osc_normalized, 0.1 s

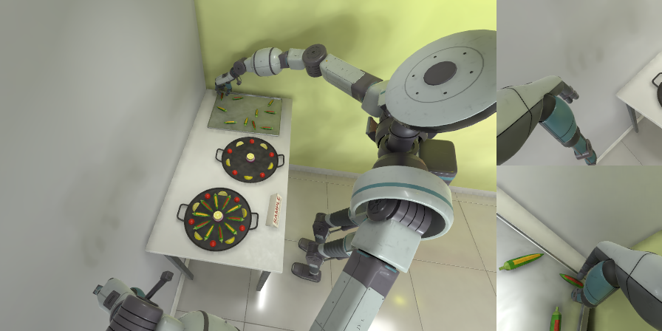R 942 -537 895, 8 -12 -99, 97 25 4, 12, tips 21 35 153, 23 81 155, 9 55 93. L 638 659 1150, 0 0 -100, -100 0 0, 119, tips 21 13 152, 30 -130 154, 6 -130 154. Base. Camera 333 611 1925, 19 -54 -82, -93 -37 3

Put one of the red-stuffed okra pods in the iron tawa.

[0.009, 0.001, -0.013, 0.000, 0.000, 0.000, 0.79, 0.000, 0.000, 0.000, 0.000, 0.000, 0.000, 0.000, 0.000, 0.000, 0.000, 0.000, 0.000, 0.000, 0.000, 0.000, -1.00, 0.000, 0.000, 0.000, 0.000, 0.000, 0.000, 0.000, 0.000, 0.000, 0.000, 0.000, 0.000]
